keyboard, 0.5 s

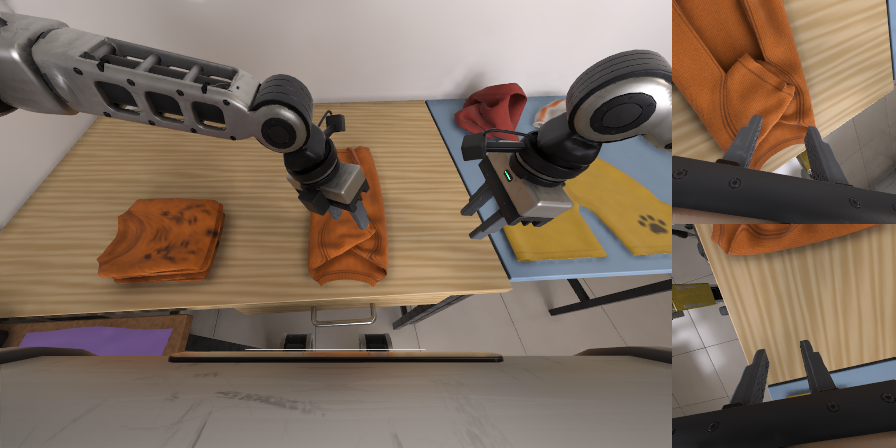R 235 321 206, -10 99 -1, -1 0 100, 37. L 23 336 224, 39 92 -2, 76 -33 -55, 50. Base. Head 0 58. Camera 1232, 0 85 53, 100 0 0

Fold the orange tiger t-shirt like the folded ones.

R> a45 f9 s12 q3 j4 x2 L> a27 r1 s18 i7 e19 j1 x5
